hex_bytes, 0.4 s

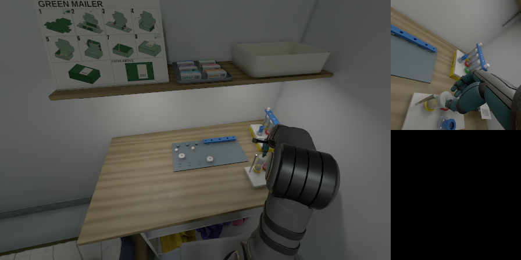R 328 546 481, -3 100 -8, 41 9 91, 19, tips 12 24 105, 18 57 105, 4 53 105. Base. Camera 710, 0 64 77, 100 0 0

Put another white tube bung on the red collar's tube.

B667E58967F57D7645BA88008008008007DD800800800800800800800
